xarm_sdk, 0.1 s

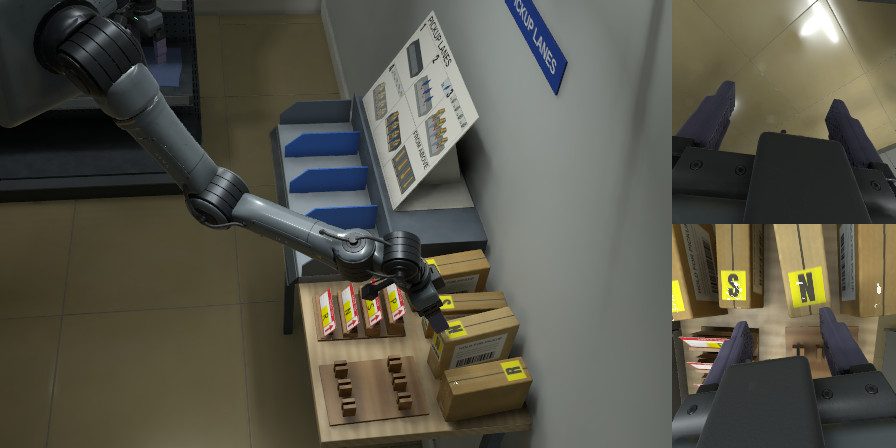R 354 -767 166, 39 -22 -90, -50 -86 0, 69. L 537 315 154, 0 0 -100, 0 -100 0, 94. Base. Camera -573 -1225 1397, 56 43 -71, 66 -75 7
right.set_servo_cartesian([353.5, -767.1, 166.5, -179.8, -26.4, -30.3])
right.set_gripper_position(622)
left.set_servo_cartesian([536.6, 314.8, 153.6, 180.0, 0.0, 0.0])
left.set_gripper_position(850)
base.move(0.0, 0.0, 0.0)

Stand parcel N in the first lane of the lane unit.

right.set_servo_cartesian([350.1, -793.2, 167.0, -180.1, -27.1, -30.2])
left.set_servo_cartesian([536.8, 314.9, 153.7, 180.0, 0.0, 0.0])
base.move(0.0, -0.1, 0.0)
